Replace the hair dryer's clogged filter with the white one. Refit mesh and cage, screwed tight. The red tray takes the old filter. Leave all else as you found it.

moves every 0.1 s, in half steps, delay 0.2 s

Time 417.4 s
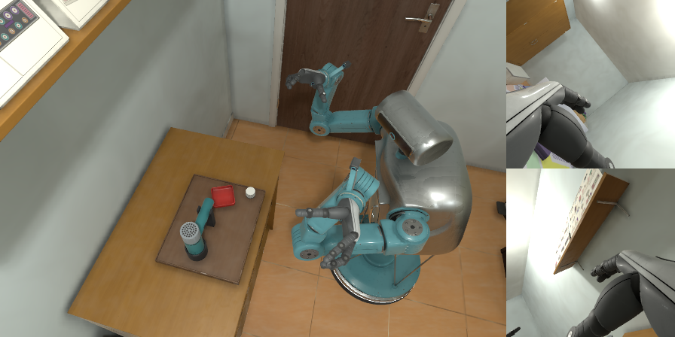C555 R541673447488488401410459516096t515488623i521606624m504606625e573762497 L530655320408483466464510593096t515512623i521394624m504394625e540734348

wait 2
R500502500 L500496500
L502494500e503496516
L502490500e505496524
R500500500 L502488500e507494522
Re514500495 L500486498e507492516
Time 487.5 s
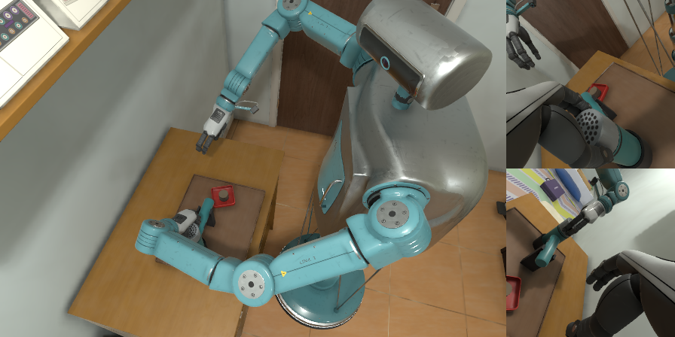C555 R461712426469595497452482414062t515508625i521586626m504585626e530634493 L450732354500600500464500407049t516486625i521422626m504421626e501674304

Lt502466491i499522495m500513497
Lt500488498i500508499m500504499
Lt500501500i500499500m500499500
L500498498t500501500i500499500
L500498498500498500500t500501500i500498500m500498500
L500500500500484500500t500501500i500498500m500498500
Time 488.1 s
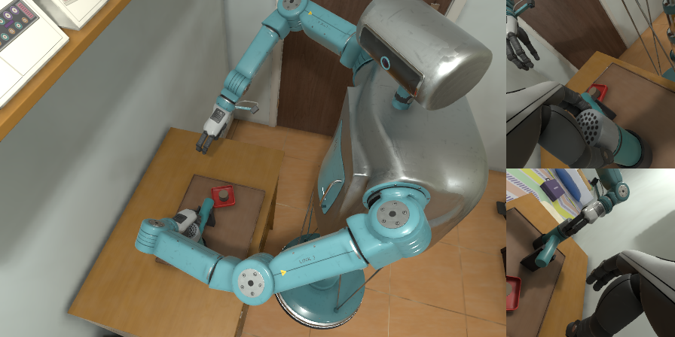C555 R461712426469595497452482414062t515508625i521586626m504585626e530634493 L450732354500600500464500407054t516488625i521420626m504419626e501674304

L500502500500466500500t500506500i500495500m500495500
L500502500500440500500t500509500i500489500m500489500
L500500502500418500500t500507500i500492500m500492500
L500500502500408500500t500503500i500497500m500497500
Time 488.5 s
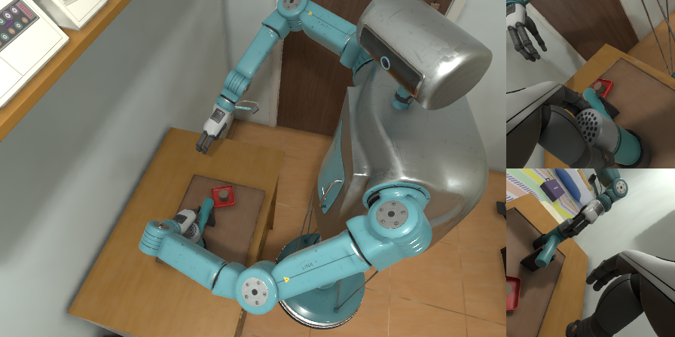C555 R461712426469595497452482414062t515508625i521586626m504585626e530634493 L450733354500600499481499402060t515491625i522416626m504416626e503676300

L500500502502406500500i500502500m500502500
L502500504502406500500t500499500
L502500504502406500500
L498500504500406500500
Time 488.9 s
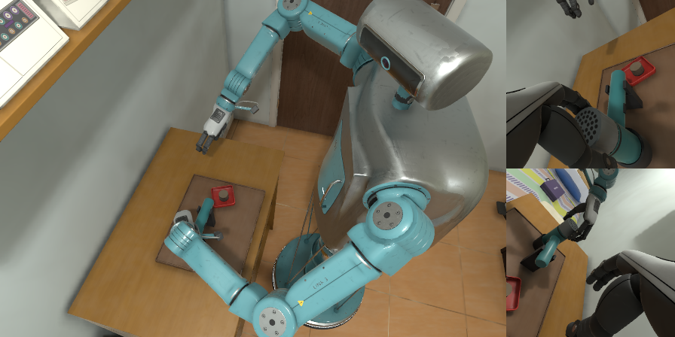C555 R462712426469595497452482414062t515508625i521586626m504585626e530634493 L450733354500600499546499411070t515496625i522411626m504411626e512681287

L496498502500406502500
L496498502500404502500
L496500500500404500500
L496500500500404500500
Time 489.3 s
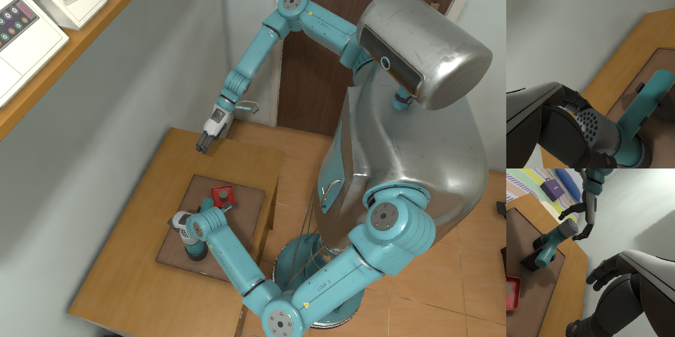C555 R461712426469595497452482414062t515508625i521586626m504585626e530634493 L450732355500600500592500461069t515495625i522412626m504411626e518688287

L498500500498404500500
L498502498498404500500
L500502500498410498500e485504589
L500500500498428498500
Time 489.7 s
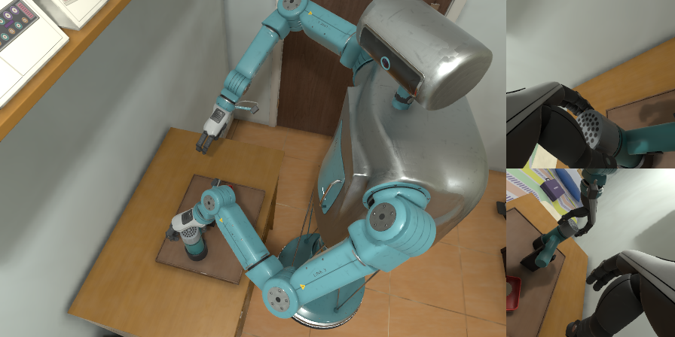C555 R461712426469595497452482414062t515508625i521586626m504585626e530634493 L449732355500600501596500529069t515495625i522412626m504411626e519695302

L500500500498450498500
L502502500498474500500
L502502500500492500500
hold
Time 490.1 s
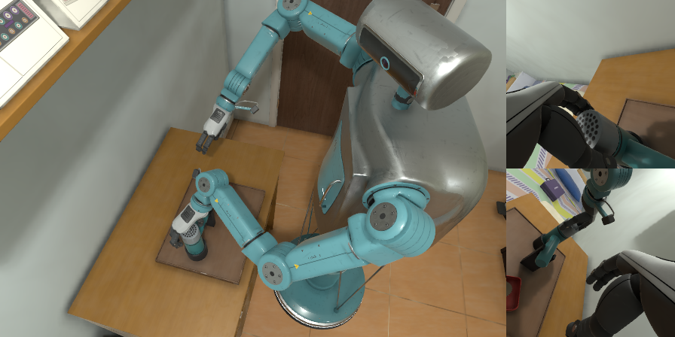C555 R461712426469595497452482414062t515508625i521586626m504585626e530634493 L449732355500600500572500569069t515495625i522412626m504411626e516695317

hold
Lt500498500m500503500
Lt500493500i500506500m500508500
Lt500489500i500510500m500512500
Lt500489500i500510500m500512500
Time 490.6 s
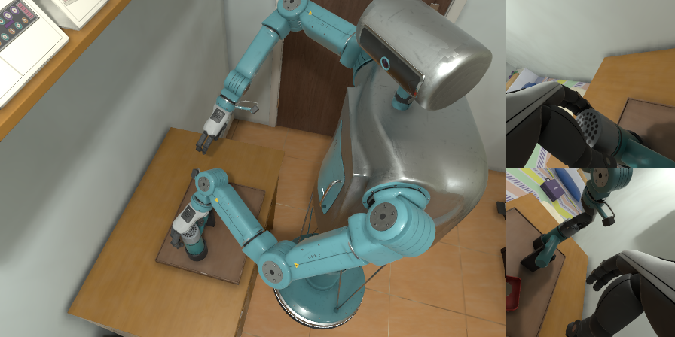C555 R461712426469595497452482414062t515508625i521586626m504585626e530634493 L450733355500600500571500570068t515495625i522412626m504412626e516695318

Lt500490500i500511500m500512500
Lt500501500i500500499m500501499
L500500500t501484498i499509499m501506498
Lt502467493i499518496m501510496
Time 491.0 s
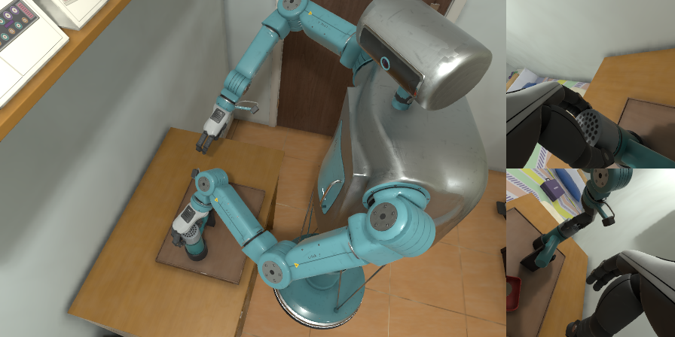C555 R461712426469595497452482414062t515508625i521586626m504585626e530634493 L449732354500600500571500570052t515488625i522421626m504422627e516695318

L500500500500502500500t503456486i499526493m501515495
L500500500500518500500t503458487i499526493m500516495
L500498500500538500500t503457486i499529492m500519495
L500498500500566500500
L500500500500590500500e509492410
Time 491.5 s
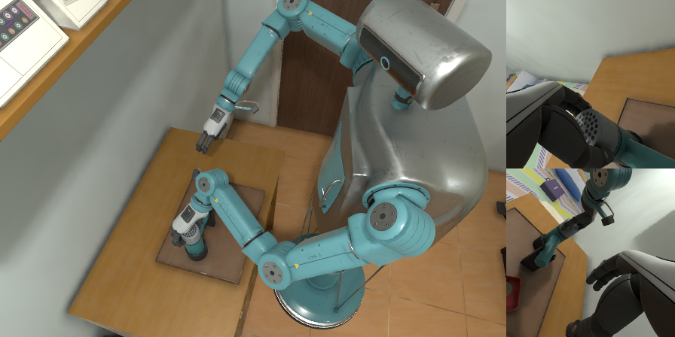C555 R461712426469595497452482414062t515508625i521586626m504585626e530634493 L449733355500600500575500566049t516486625i522422625m504421625e516696317

L502500500500600500500
L504500500500604500500
L504500500500604500500
L502500498502604500500
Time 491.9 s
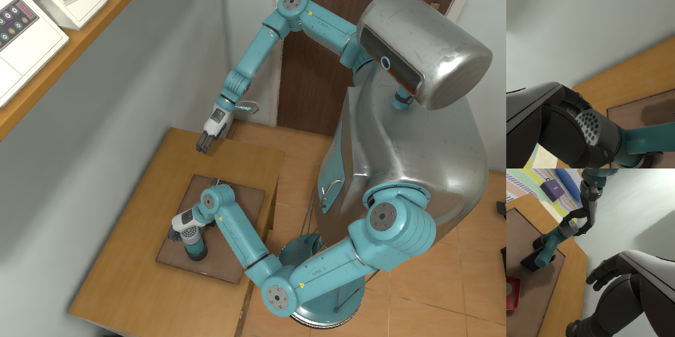C555 R462712426469595497452482414062t515508625i521586626m504585626e530634493 L450733355500600500599500514049t516486625i522422625m503422626e518694300

L502500498502602500500
L502500498502600500500
L502500498500598498500
L500500496500596498500
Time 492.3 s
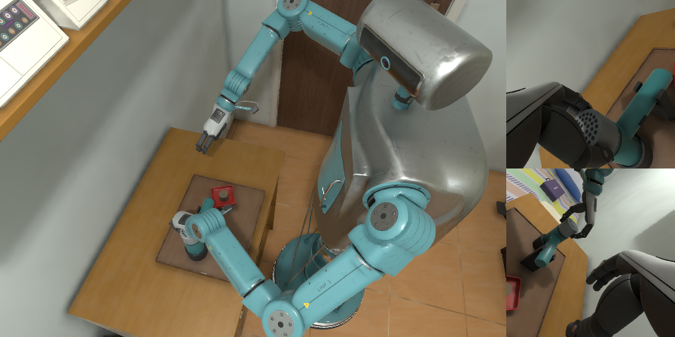C555 R461712426469595497452482414062t515508625i521586626m504585626e530634493 L450733355500600499576500434049t516486625i522422625m503422626e516684285

L500500496502588500500
L500500498502576500500
L500500498500564500500
L500500498500554500500
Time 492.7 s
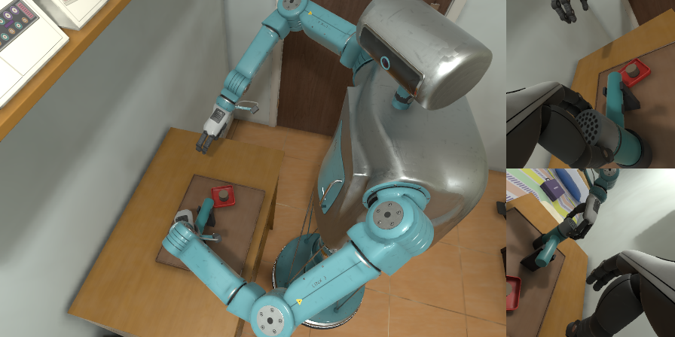C555 R461712426469595497452482414062t515508625i521586626m504585626e530634493 L450733354500600500519500402049t516486625i522422625m503422626e509679290

L500500498500548500500t500457486
L500498498500546500500
L502498498500538500500
L502500498500526500500
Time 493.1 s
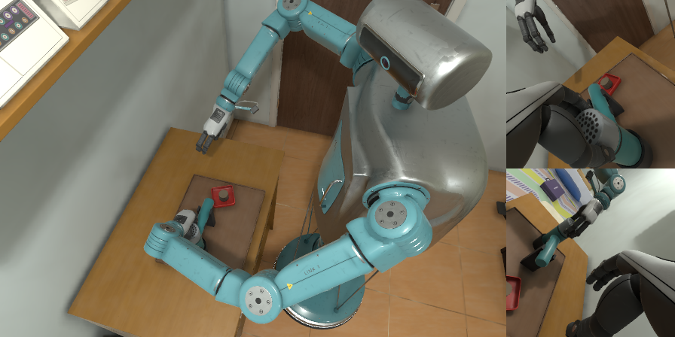C555 R461712426469595497452482414062t515508625i521586626m504585626e530634493 L450733354500600500480500402049t518486625i522422625m503422626e503676299

L502500498498516500500t495457485m502516495
hold
L504500498500506500500t491457485
hold
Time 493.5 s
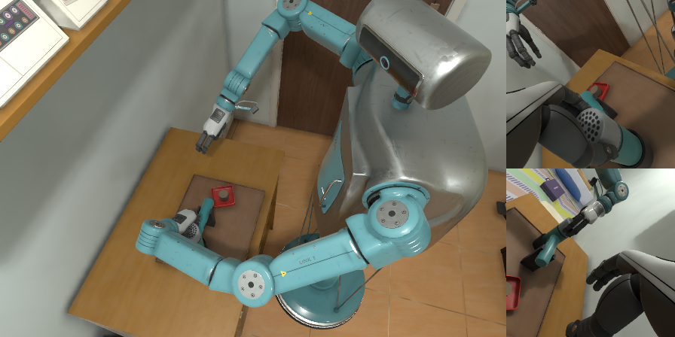C555 R461712426469595497452482414062t515508625i521586626m504585626e530634493 L450733354500600500466500406048t524486625i520422625m502424626e501674303

Lt489457485m503516495
Lt490463489i500525494m503514496
L504498498500498500500t494484498i500511499m501506499
L504498498500490500500t501500500i500499500m499500500
L502498498500492500500t500501500m499499500
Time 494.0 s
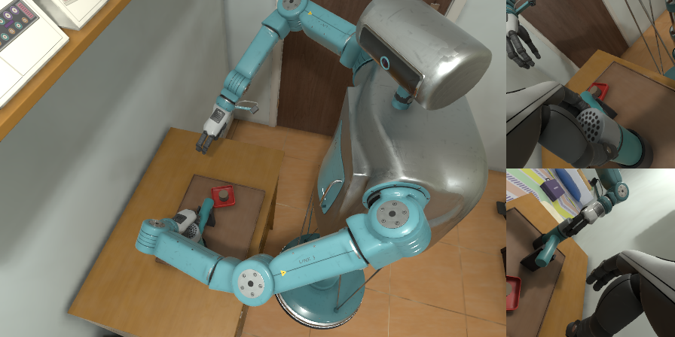C555 R461712426469595497452482414062t515508625i521586626m504585626e530634493 L450733354500600500466500406048t523486624i520422625m503424626e502674303

L502498498t501501500i500498500m500499500
L502492498t501501500i500498500m500498500
L500482498t500504500i500496500m501496500
L502462498500494502500t496508500i501491500m502491499
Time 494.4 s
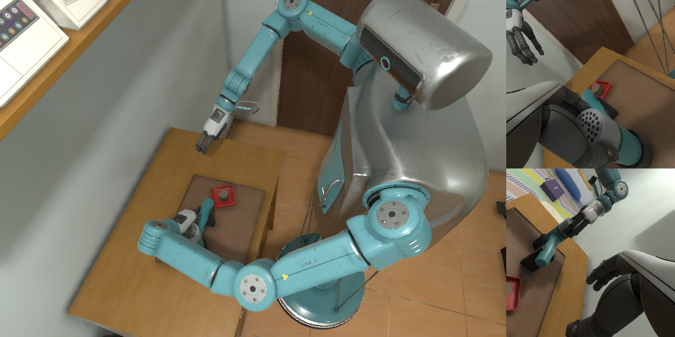C555 R461712426469595497452482414062t515508625i521586626m504585626e530634493 L450732354500600500471500404053t523488625i520419625m502421626e503675301

L504442494502486504500t494512500i501487500m502485499
L513430479506470510500t494514500i501484500m502483499e529492415
L523424465511454514500t496511499i501490500e552492384
L536424451513444516500t497506500m500495500
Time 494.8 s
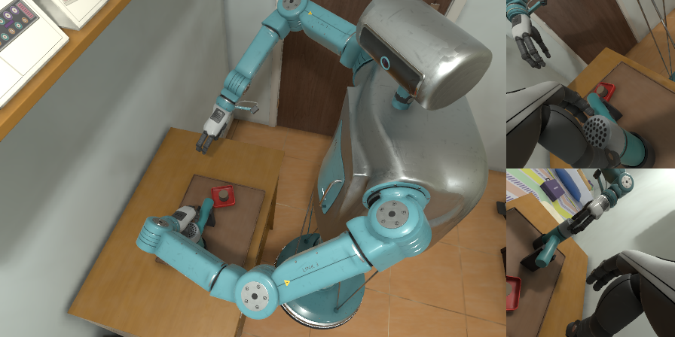C555 R461712426469595497452482414062t515508625i521586626m504585626e530634493 L451723353497600501478500402074t519497625i520407626m503409626e505673290

L544428440515440517500t498502500i500501500m500499500
L550436434515438517500
L554444432515436513500
L550458438514438511500
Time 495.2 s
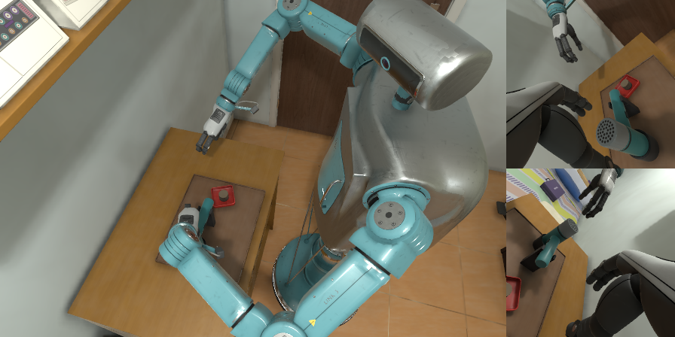C555 R461712426469595497452482414062t515508625i521586626m504585626e530634493 L458707342482598505519509402090t516506625i521401626m504401625e523669264

L542474448512440510500
L529488467510452508500
L515496481508466506500
L506500492504482502500
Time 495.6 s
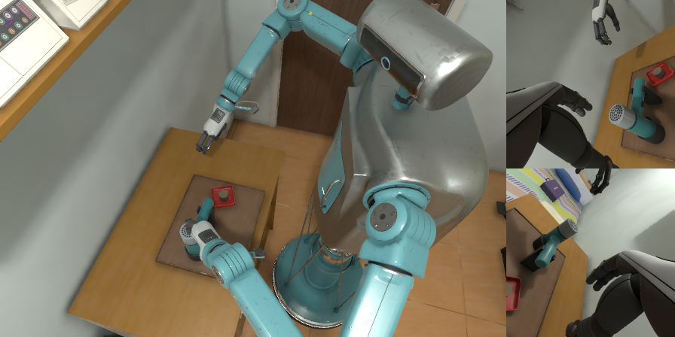C555 R462712426469595497452482414062t515508625i521586626m504585626e530634493 L466700330472596504555519419090t515506625i521401626m504401625e537662252

L502502496
L500502498500498500500
hold
hold
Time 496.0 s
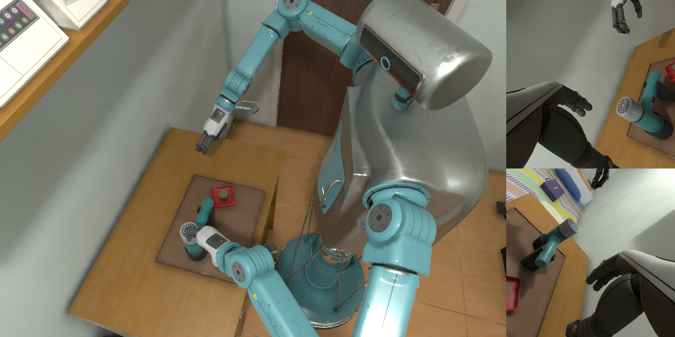C555 R461712426469595497452482414062t515508625i521586626m504585626e530634493 L468699327469595503566524429090t515506625i521401626m504401625e541660250

hold
hold
hold
hold
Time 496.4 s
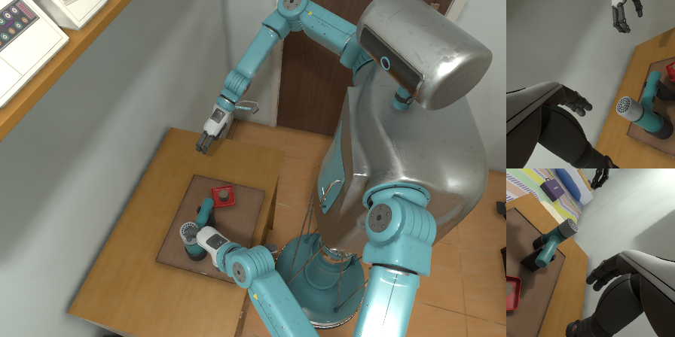C555 R461712426469595497452482414062t515508625i521586626m504585626e530634493 L468699327469595503567524429090t515506625i521401626m504401625e541660250

hold
hold
hold
hold
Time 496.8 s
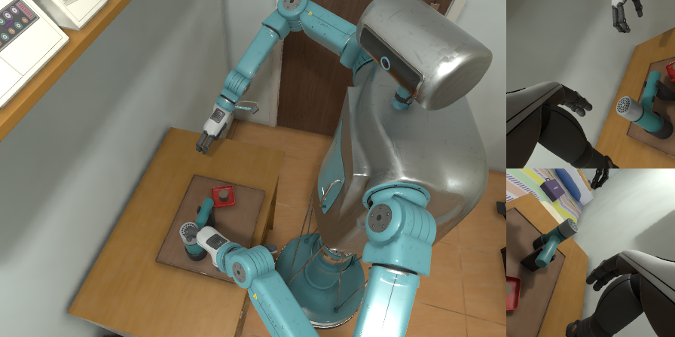C555 R461712426469595497452482414062t515508625i521586626m504585626e530634493 L468699327469595503567524429090t515506625i521401626m504401625e541660250

done
